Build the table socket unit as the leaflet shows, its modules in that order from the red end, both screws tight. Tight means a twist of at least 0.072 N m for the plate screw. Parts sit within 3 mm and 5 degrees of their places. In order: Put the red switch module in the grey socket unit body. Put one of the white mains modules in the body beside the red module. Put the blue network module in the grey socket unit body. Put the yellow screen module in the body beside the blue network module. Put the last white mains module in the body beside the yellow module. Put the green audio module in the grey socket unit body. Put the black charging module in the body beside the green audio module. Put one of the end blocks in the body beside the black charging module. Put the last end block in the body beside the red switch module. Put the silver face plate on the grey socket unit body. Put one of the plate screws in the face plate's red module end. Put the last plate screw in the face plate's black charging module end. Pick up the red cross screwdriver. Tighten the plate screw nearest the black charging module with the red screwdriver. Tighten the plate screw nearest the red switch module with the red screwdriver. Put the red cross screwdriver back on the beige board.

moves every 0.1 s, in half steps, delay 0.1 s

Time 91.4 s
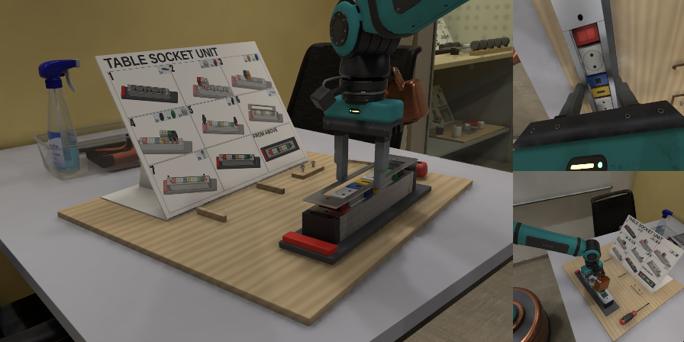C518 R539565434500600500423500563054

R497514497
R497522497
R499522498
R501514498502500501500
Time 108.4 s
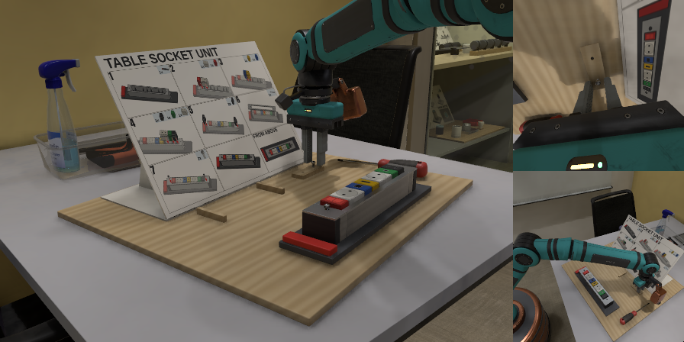C518 R529578503500600500423500563022

hold
hold
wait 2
R501476498
R501452498
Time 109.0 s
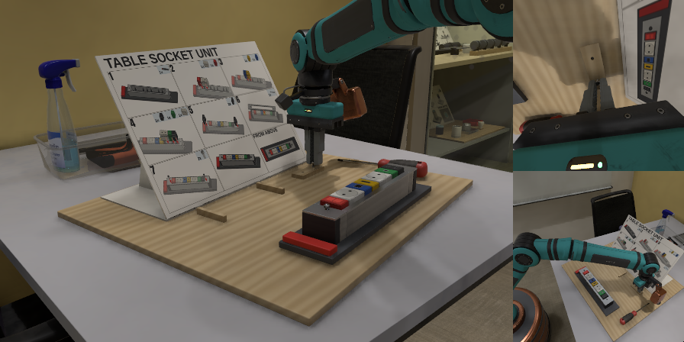C518 R529578503500600500423500563008

R504424495
R508412488
R524416469
R541432445
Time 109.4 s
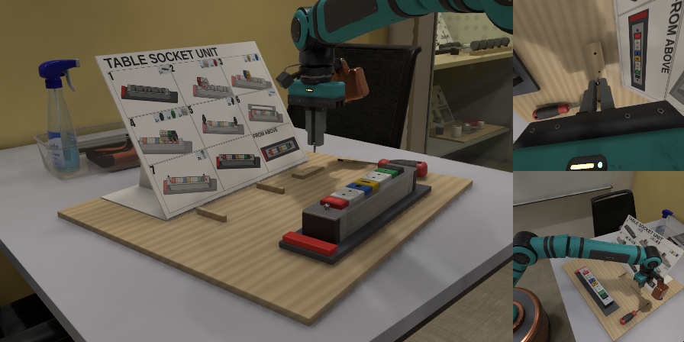C518 R530565502500600500423500563008

R560456424
R570476410
R573490407
R574494405
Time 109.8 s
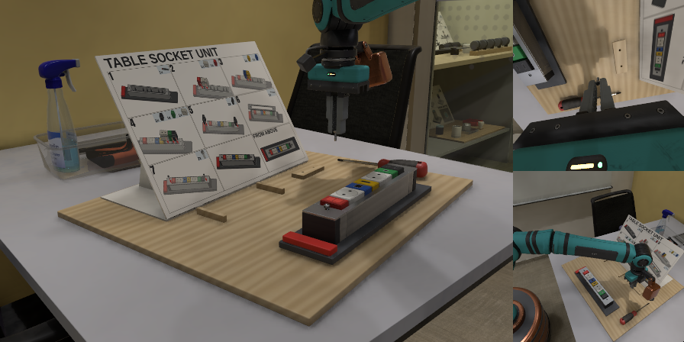C518 R540558489500600500423500563008

R574494405
R573494403
R571492406
R567496414
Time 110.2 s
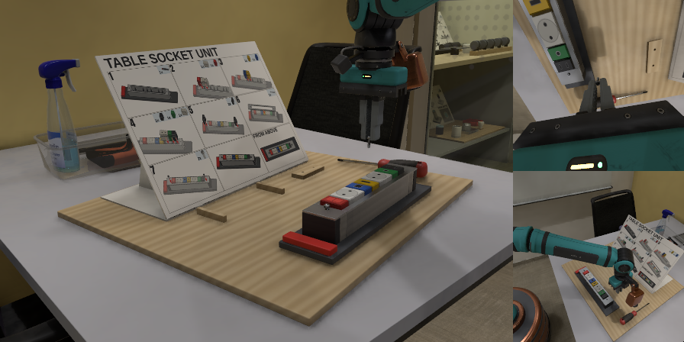C518 R553558472500600500423499563008

R547510439
R525526464
R510526486
hold
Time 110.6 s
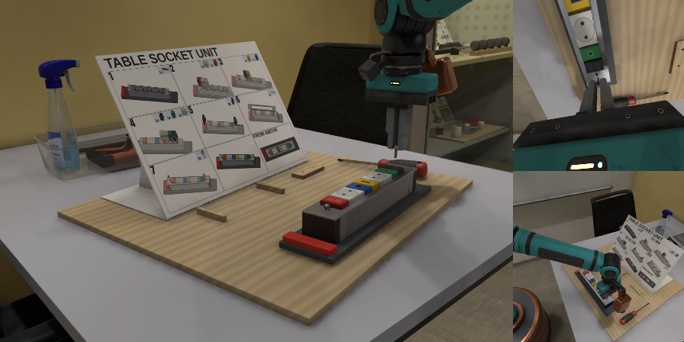C518 R561561462500600500423500563008

hold
R499496498
hold
hold
hold
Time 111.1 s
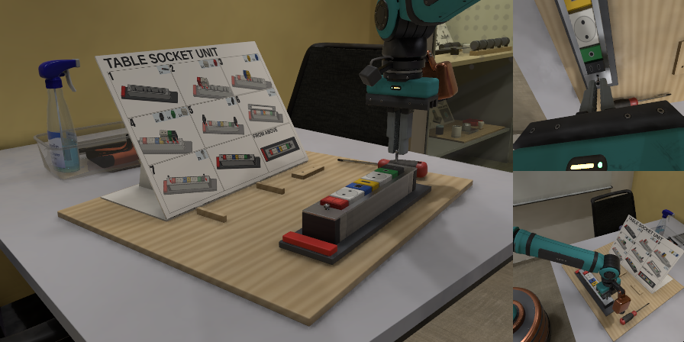C518 R561561462500600500423500563008

R501502498
R501508496
R501512496
R499512498
R499512498
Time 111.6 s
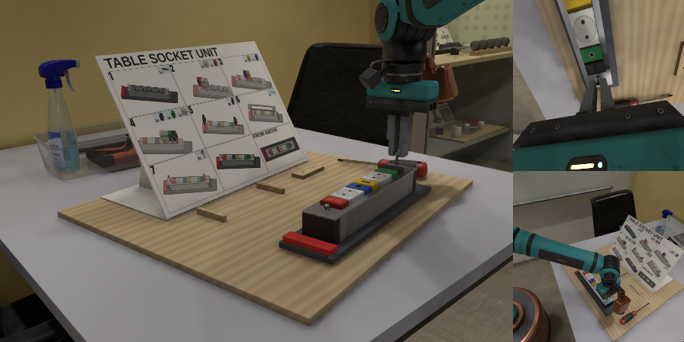C518 R561563462500600500423500563008

R499512498
hold
R501506498
hold
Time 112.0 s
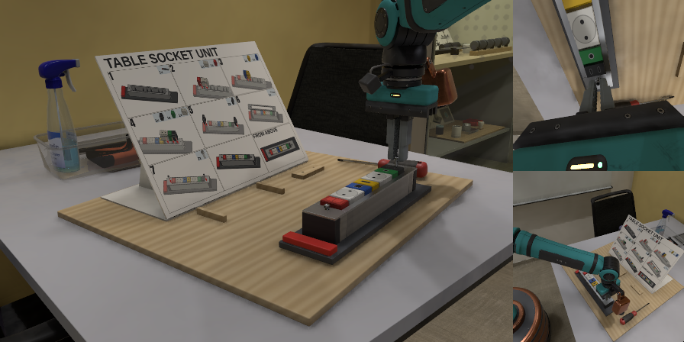C518 R561564462500600500423500563008

hold
R501498498
R501490498
R500488500
R500488500
R500496500
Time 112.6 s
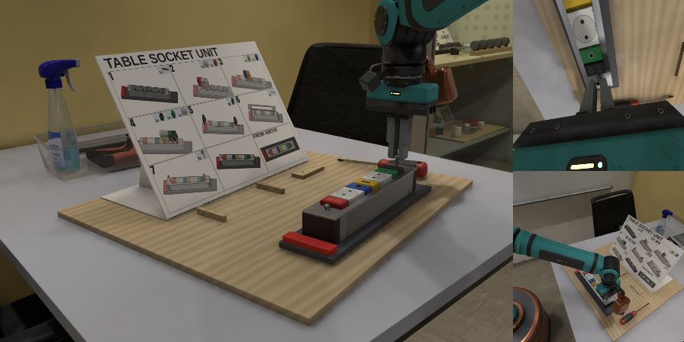C518 R561564462500600500423500563008

R500502500
R501508498
R501510498
R501508498
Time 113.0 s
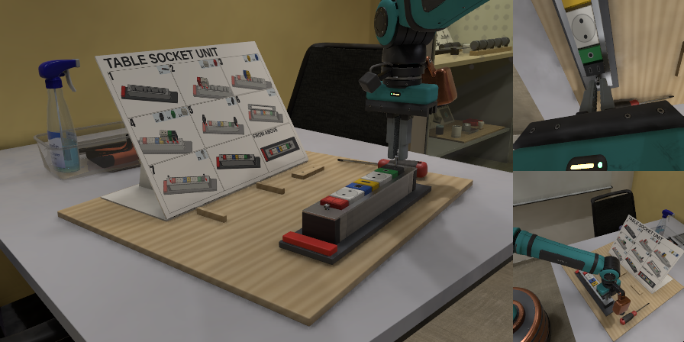C518 R561564462500600500423500563008

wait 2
R499498498
R499490498
R501488498
hold
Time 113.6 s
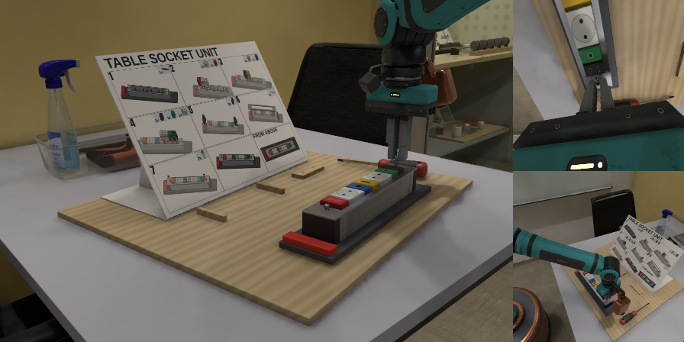C518 R561564462500600500423500563008

R502496499
R500502500
R500508500
R501510498
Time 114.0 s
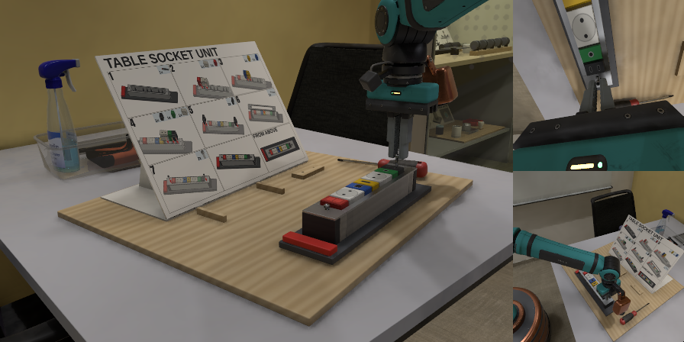C518 R562564462500600500423500563008

R501508498
hold
hold
R499498498
R499490498
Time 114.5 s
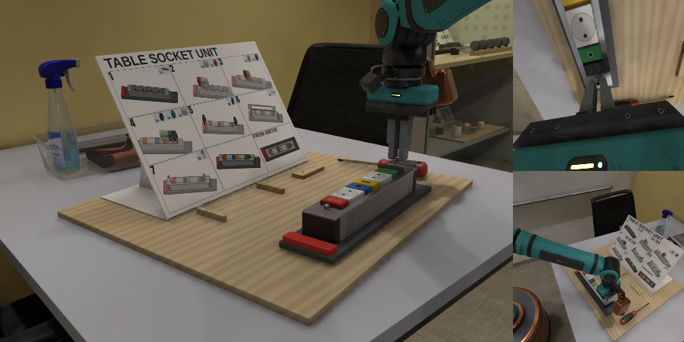C518 R562564462500600500423500563008

R497488495
R498488491
R498496493
R497502495
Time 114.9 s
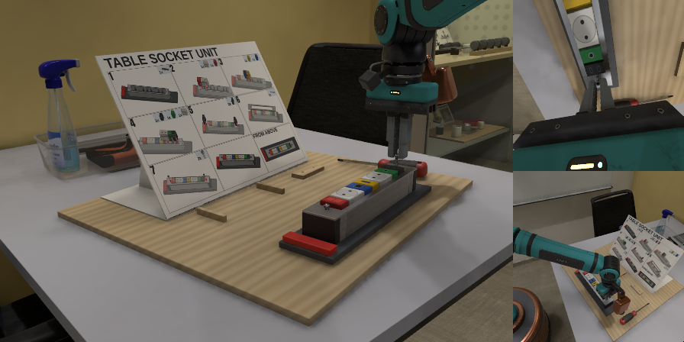C518 R561563462500600500423500563008

R499508498
R501510498
R501508498
hold
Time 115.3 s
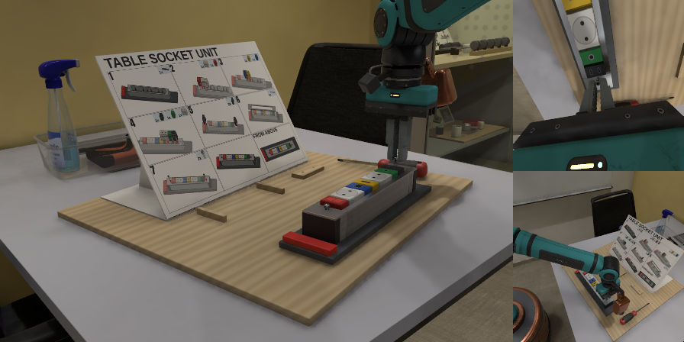C518 R561564461500600500423500563008

hold
R501498498
R501490498
R502488499
R505488497
R505496497
R502502499
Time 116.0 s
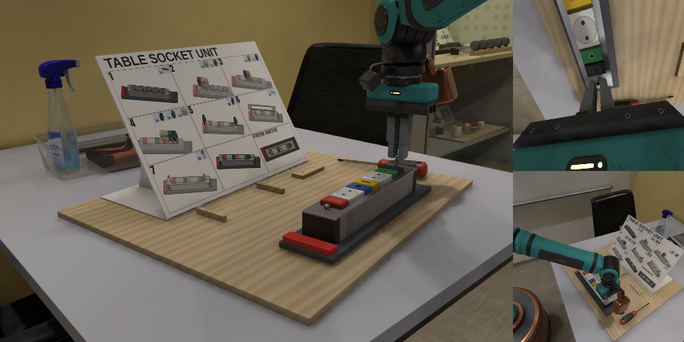C518 R561563461500600500423500563008

R501508498
R499510498
R499508498
hold
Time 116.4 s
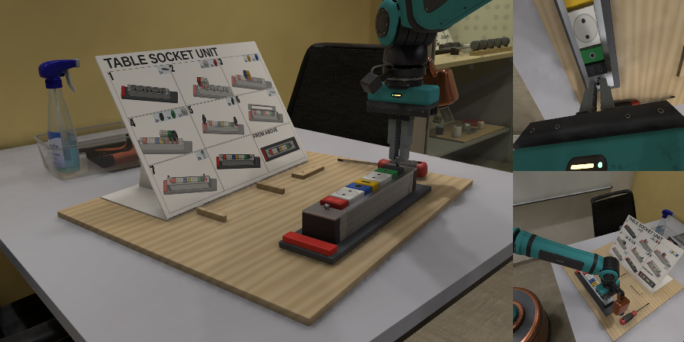C518 R562565461500600500423500563008

hold
R499510498
R499520498500502500514
R499520498500502500508
R501518498
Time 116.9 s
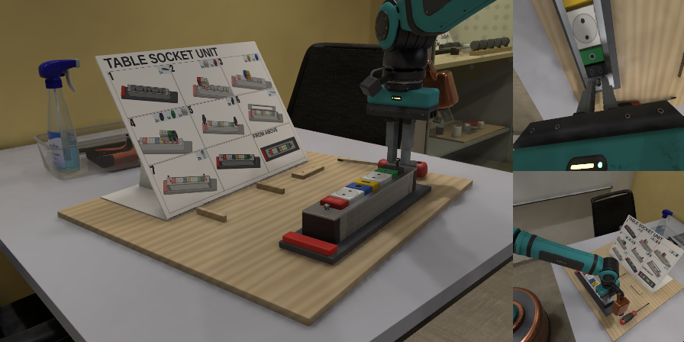C518 R562567461500600500423500564022

R501500498
hold
hold
R500492500489496509500
R500486500478492518500
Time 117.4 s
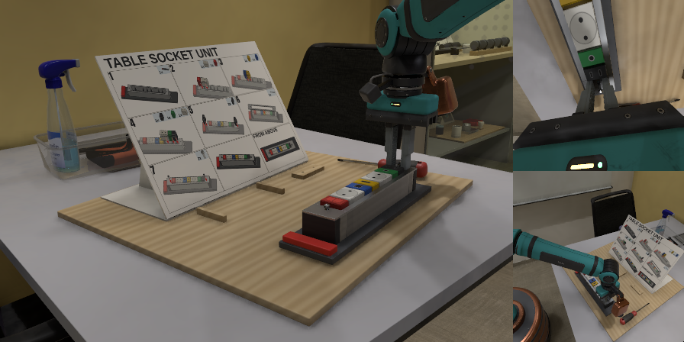C518 R562568461500600500423500564016

R503486503470492524506
R502490501467496528500
R502492501465498527500
R502494501465500527497
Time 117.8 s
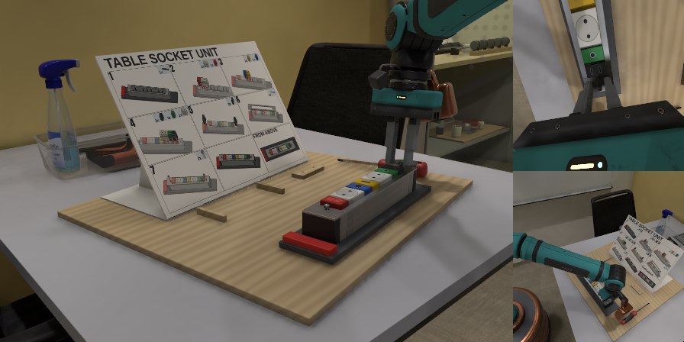C518 R562567462490599487421500561022

R503492503465500527500
R502492501465500527500
R504494501465500527500
R502494501465500527500
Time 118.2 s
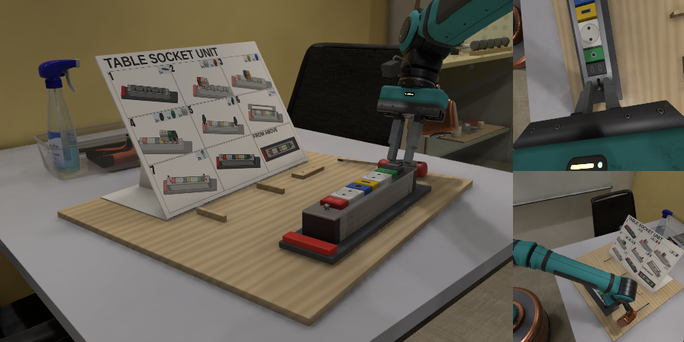C518 R562566462472589464421500561019

R502500501467500526500
R501504502470500524500
R500506500478500517500
hold
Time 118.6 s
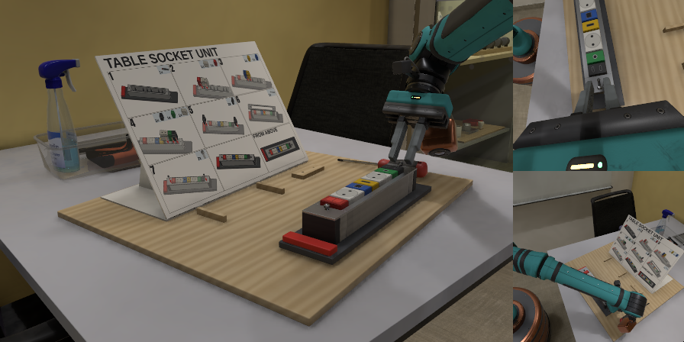C518 R563566463459575448421500561019

hold
hold
hold
hold
hold
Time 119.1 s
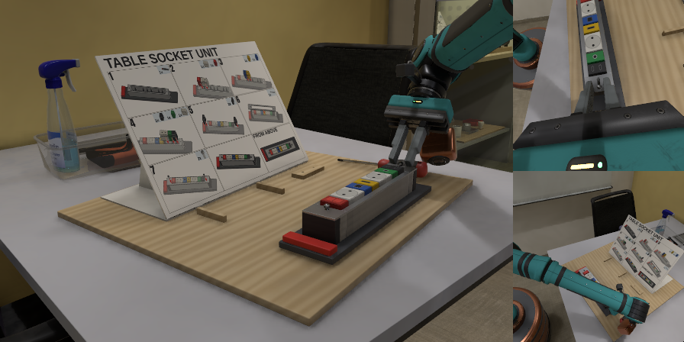C518 R563567463456570444421500561019

hold
R497498497
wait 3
R499496496
R497496495500502500481
R497498495500504500500
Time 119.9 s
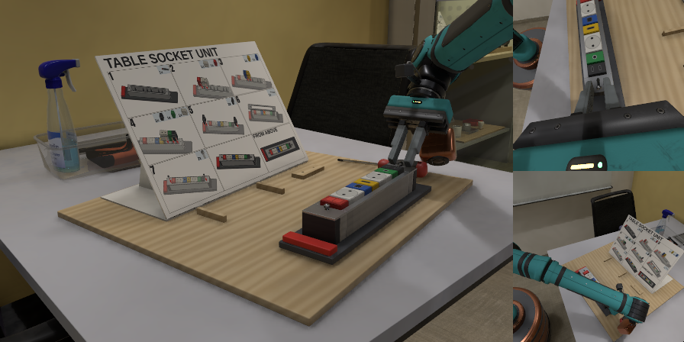C518 R563567463456570444421500561019

hold
hold
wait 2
R499478498
R499462498504496501500
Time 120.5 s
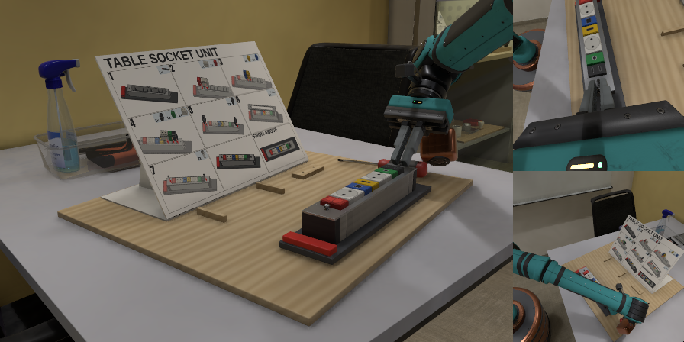C518 R562567463455570444422500563008

R499454498515482513500
R499462496529464529500
R499478496540448541500
R499488496547442547500
